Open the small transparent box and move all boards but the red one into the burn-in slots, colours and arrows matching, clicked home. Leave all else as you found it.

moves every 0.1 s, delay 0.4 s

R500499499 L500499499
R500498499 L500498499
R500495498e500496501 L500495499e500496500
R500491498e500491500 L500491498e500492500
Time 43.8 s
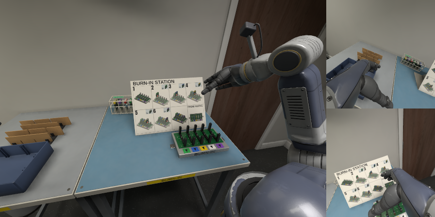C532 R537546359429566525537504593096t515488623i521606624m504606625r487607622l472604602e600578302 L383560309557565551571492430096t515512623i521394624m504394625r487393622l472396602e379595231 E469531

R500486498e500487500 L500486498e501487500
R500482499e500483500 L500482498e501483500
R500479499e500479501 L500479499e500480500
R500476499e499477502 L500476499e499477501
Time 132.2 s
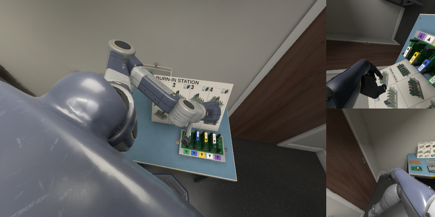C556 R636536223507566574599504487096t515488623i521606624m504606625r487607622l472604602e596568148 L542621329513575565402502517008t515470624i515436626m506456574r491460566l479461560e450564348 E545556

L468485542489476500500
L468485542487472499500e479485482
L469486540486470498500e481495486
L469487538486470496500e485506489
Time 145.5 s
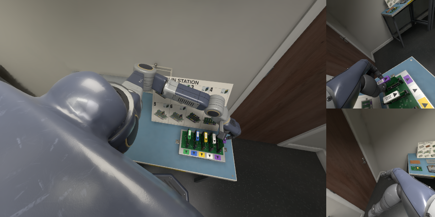C556 R636536223507566574599505487096t515488623i521606624m504606625r487607622l472604602e595568148 L573650305500600494401501515003t516466624i517442626m507455563r490457556l478458551e476588344 E545556

L499505500
L498505500
L498505500
L498505500e501500500
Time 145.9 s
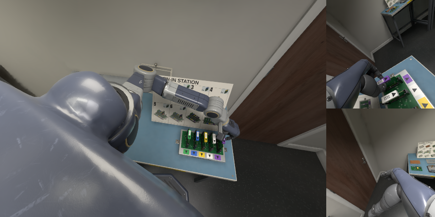C556 R636536223507566574599505487096t515488623i521606624m504606625r487607622l472604602e595568148 L573652305500600494401501515003t516466624i517442626m507455563r490457556l478458551e476590344 E545556

L499505500e502500500
L499505500e501501499
L498506500
L498508500
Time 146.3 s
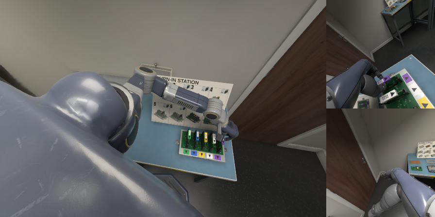C556 R636536223507566574599505487096t515488623i521606624m504606625r487607622l472604602e595568148 L573655305500600494401501515003t516466624i517442626m507455563r490457556l478458551e476591343 E545556

L499500500500500500500
hold
hold
L498500500
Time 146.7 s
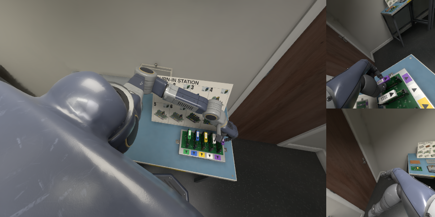C556 R636536223507566574599504487096t515488623i521606624m504606625r487607622l472604602e596568149 L573656305501600494401501515002t516466624i517443625m507455563r490457556l478458551e477591343 E545556

hold
hold
hold
L498497501
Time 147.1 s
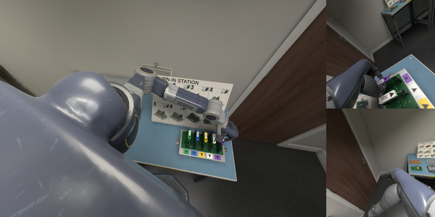C556 R636536223507567574599505487096t515488623i521606624m504606625r487607622l472604602e595568148 L573656305500600494401501515003t516466624i517442625m507455563r490457556l478458551e476591343 E545556

L498495501
Lt500488496
L499496500
hold
hold
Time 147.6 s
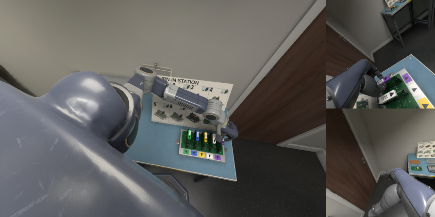C556 R636536223507566574599505487096t515488623i521606624m504606625r487607622l472604602e595568148 L573656305500600494401501515003t516466624i516442626m507455563r490457556l478458551e476591343 E545556

Lt501491497i501510497
Lt500497499i500503499
L498497500t500501500i500499500
Lt500502500i500498500
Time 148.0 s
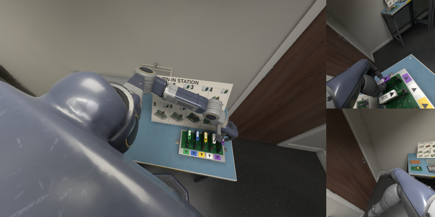C556 R636536223507566574599505487096t515488623i521606624m504606625r487607622l472604602e595568148 L573655305500600494401501515003t516466624i517442626m507455563r490457556l478458551e476591343 E545556

Lt500503500i500497500
hold
Lt500501500
Li499498500m500502503r500501504l501502502
L499501500m500501504r500501503l500501503
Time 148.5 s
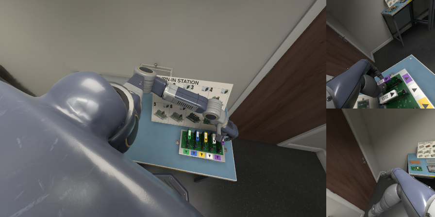C556 R636536223507566574599504487096t515488623i521606624m504606625r487607622l472604602e595568148 L573655305500600494401501515005t516468624i516440626m507455563r490457556l478458551e476591343 E545556

Lm500501507r500502507l501502506
L498500499r500501504l500501504
L498500499
Lm500500502r500500502l500500502
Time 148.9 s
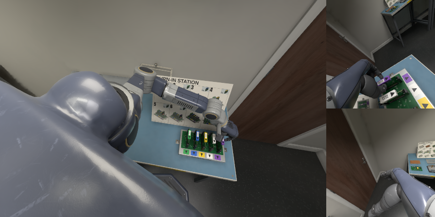C556 R636536223507566574599505487096t515488623i521606624m504606625r487607622l472604602e595568148 L573655305500600494401501515008t516469624i516437626m507456565r490458558l479459553e476591343 E545556

Lm500500502
L499494500r500500502
L498484500m500500502r500500502l500500501
L498471496t500509500i500492499m499500502
L497460489t500517500i500484499e505481507
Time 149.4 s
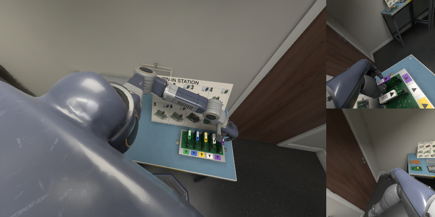C556 R636536223507566574599505487096t515488623i521606624m504606625r487607622l472604602e595568148 L573655305500600494401501515008t516469624i515436626m507456570r490459562l478460557e476591343 E545556

L495458478i500484500m500500502r500501501l501501501e510480506
L492463465m500500501
L491470457
L491474456
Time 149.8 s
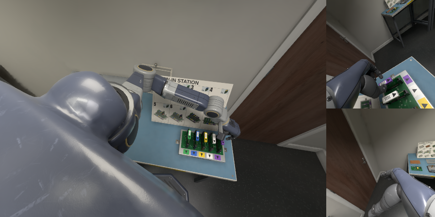C556 R636536223507567574599505487096t515488623i521606624m504606625r487607622l472604602e595568148 L573648304500600494401501515010t516471624i515435626m507456573r490459565l478460559e476588344 E545556

L492479463
L494485473e520494496
L496491484
hold
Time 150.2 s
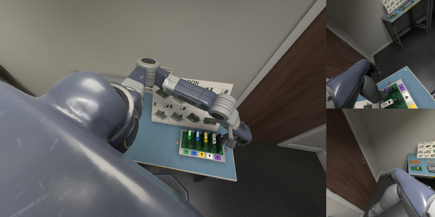C556 R636536223507566574599504487096t515488623i521606624m504606625r487607622l472604602e595568148 L570632291500600494401501515033t515486624i515420626m506456574r490460566l479461560e482583346 E545556

hold
hold
hold
hold
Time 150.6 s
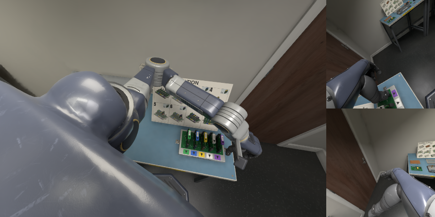C556 R636537223507566574599505487096t515488623i521606624m504606625r487607622l472604602e595568149 L568625278500600494401501515033t516486624i515420626m506456574r490460566l479461560e490581344 E545556

hold
hold
hold
hold
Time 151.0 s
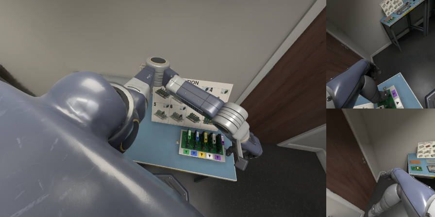C556 R636537223507567574599504487096t515488623i521606624m504606625r487607622l472604602e595568148 L568625278500600494401501515033t516486624i515420626m506456574r490460566l479461560e490581344 E545556

hold
hold
hold
hold
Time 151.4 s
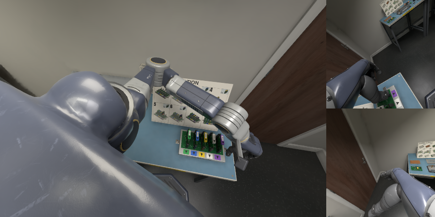C556 R636537223507566574599505487096t515488623i521606624m504606625r487607622l472604602e595568148 L568625278500600494401501515033t516486624i515420626m506456574r490460566l479461560e490581344 E545556

hold
